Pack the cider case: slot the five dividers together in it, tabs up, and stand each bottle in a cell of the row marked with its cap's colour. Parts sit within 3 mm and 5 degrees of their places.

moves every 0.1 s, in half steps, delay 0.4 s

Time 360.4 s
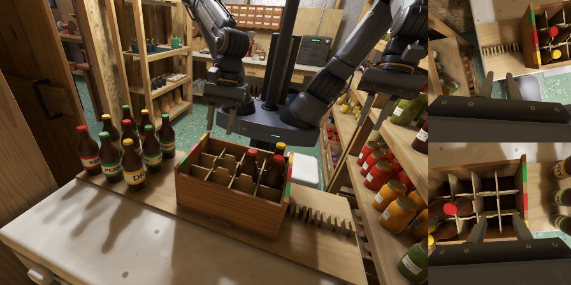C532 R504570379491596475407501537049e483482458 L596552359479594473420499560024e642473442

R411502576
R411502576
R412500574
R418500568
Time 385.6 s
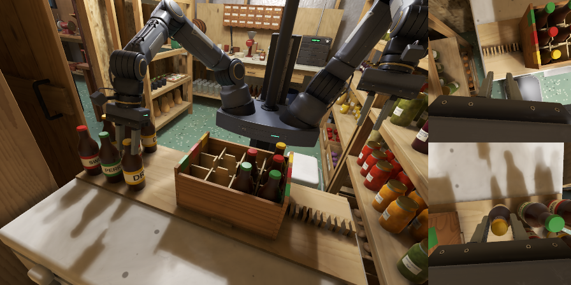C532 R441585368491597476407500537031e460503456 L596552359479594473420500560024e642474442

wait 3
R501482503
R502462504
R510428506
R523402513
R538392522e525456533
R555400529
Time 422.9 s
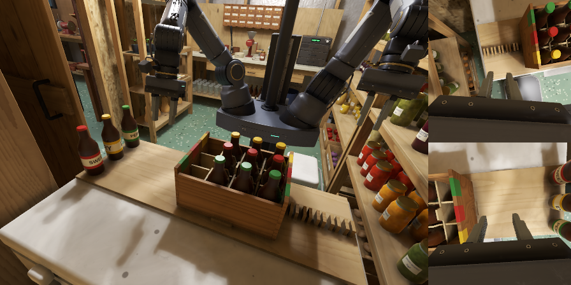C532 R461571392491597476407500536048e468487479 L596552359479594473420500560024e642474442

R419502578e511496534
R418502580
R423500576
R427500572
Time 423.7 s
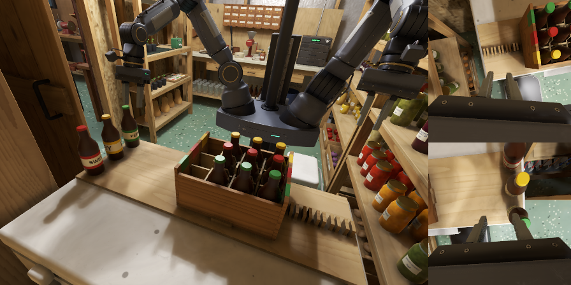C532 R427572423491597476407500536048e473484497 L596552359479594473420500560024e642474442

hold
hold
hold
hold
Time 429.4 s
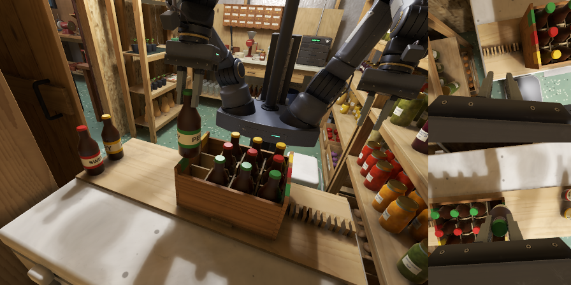C532 R487544359491597477407500537026e473492451 L596552359479594473420500560024e642473442

hold
hold
hold
R498496503
R497496505
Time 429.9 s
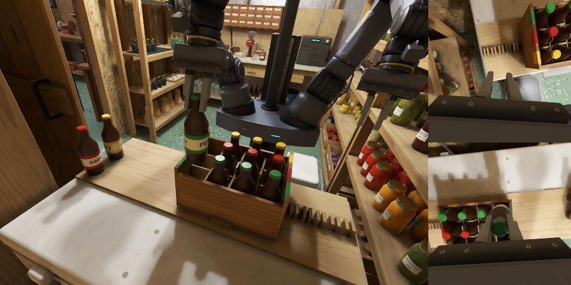C532 R491545356491597476407500537026e476493446 L596552359479594473420500560024e642473442

hold
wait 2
R501506503
R501518503498500499500e489510499
R501534503
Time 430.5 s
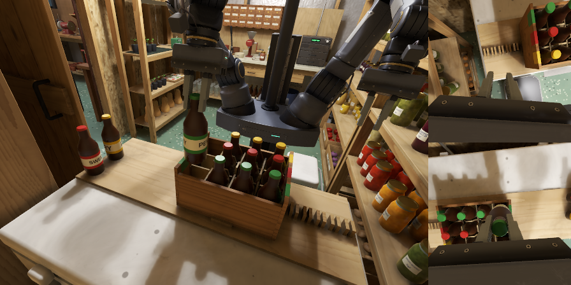C532 R490545356491597476407500537026e475493446 L596552359479594473420500560024e642473442

R501542503
R501546503
R501546503
R500548504
R500556504
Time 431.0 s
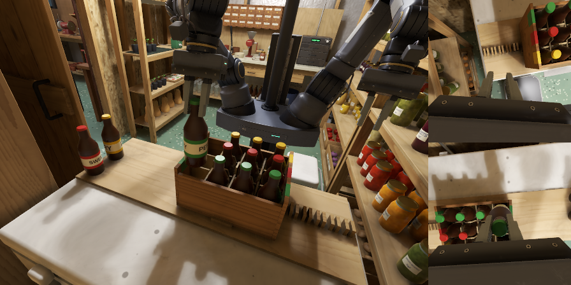C532 R490549356491597475407501537026e474495446 L596552359479594473420500560024e642474442

R500572504
R501582503e485530482
R500578504e486530480
R502562504e489524482
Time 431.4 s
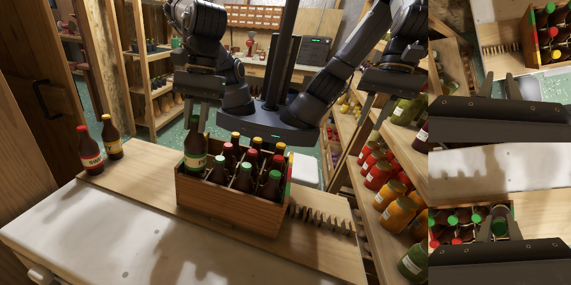C532 R490560356491597475407501537026e472497445 L596552359479594473420500560024e642474442

R502540504
R501528503500500500523
R501512503
R501502503
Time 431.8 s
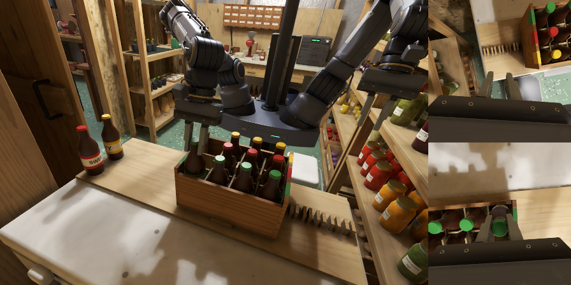C532 R490576356491597475407501537026e469502443 L596552359479594473420500560024e642474442

hold
hold
hold
hold
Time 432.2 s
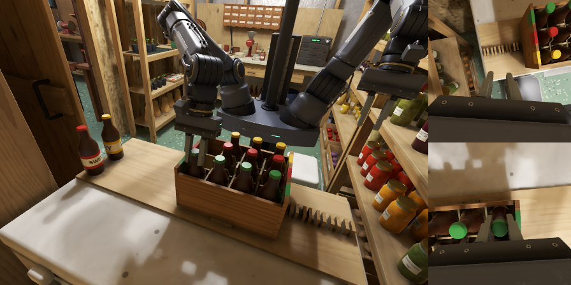C532 R490583356491596475407501537032e469504441 L596552359479594473420500560024e642473442

hold
R501482503
R498464503
R493442508
R482434515
R457448531
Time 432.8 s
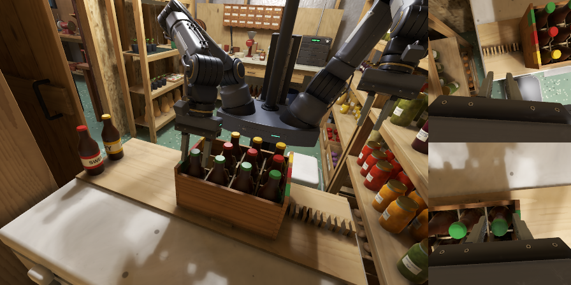C532 R490583356491597475407501537049e469504441 L596552359479594473420500560024e642474442

R432470547e475486557
R414492559e468490565
R406500564e471490568
R405502566e475490569
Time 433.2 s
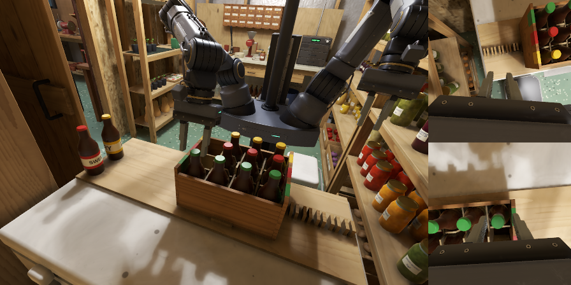C532 R489574357491597475407501536049e469500444 L596552359479594473420500560024e642474442

R408502565e480492564
R410500562e484494560
R406500564e488496558
R409502563e490498554
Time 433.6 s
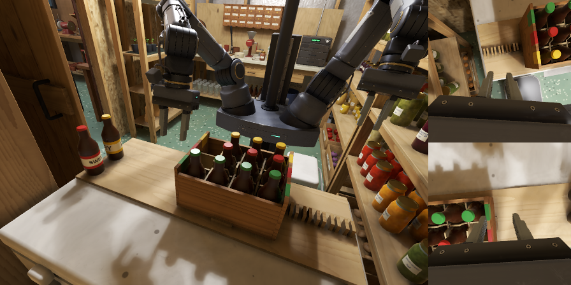C532 R472570368491596475407501537049e464497458 L596552359479594473420500560024e642474442

R409502563e490500550
R405500566e490502547
R406500564501500503500e490506542
R408502565
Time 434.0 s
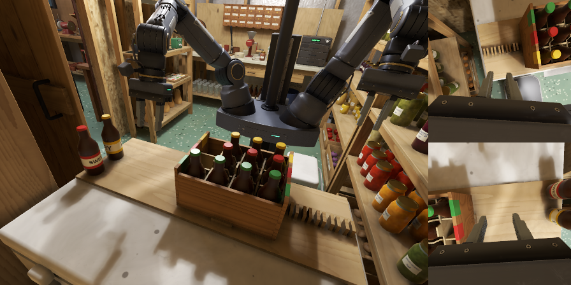C532 R453571380491597475407501536049e460495471 L596552359479594473420500560024e642474442

R410502562
R409502563
R416500558
R437500547
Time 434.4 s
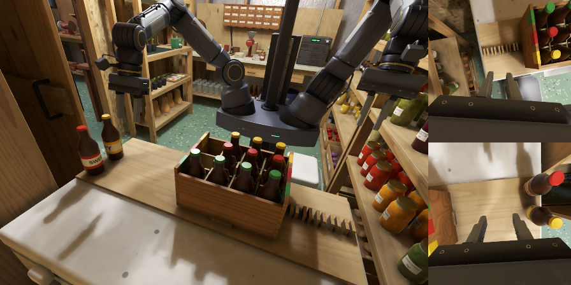C532 R434571393491596475407500536049e458495481 L596552359479594473420500560024e642474442

R457500531
R482500515
hold
hold
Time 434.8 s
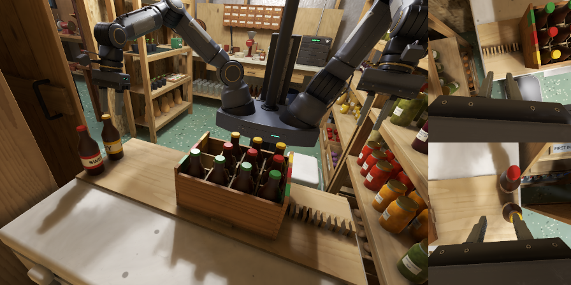C532 R416572405491597476407500536049e456498487 L596552359479594473420500560024e642474442

hold
hold
hold
R503496499
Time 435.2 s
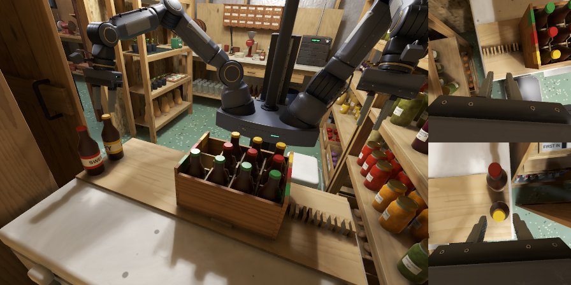C532 R410572409491597476407500536049e455499489 L596552359479594473420500560024e642474442

hold
hold
hold
R499510493
R499524486e481522489
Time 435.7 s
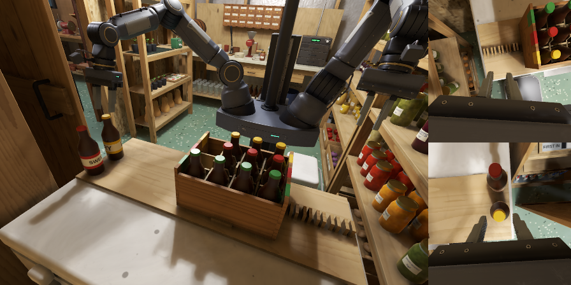C532 R410572409490597476407500536049e455499489 L596552359479594473420500560024e642474442

R498544487
R498556495
R501550498500500500500
R502536501
R503516502
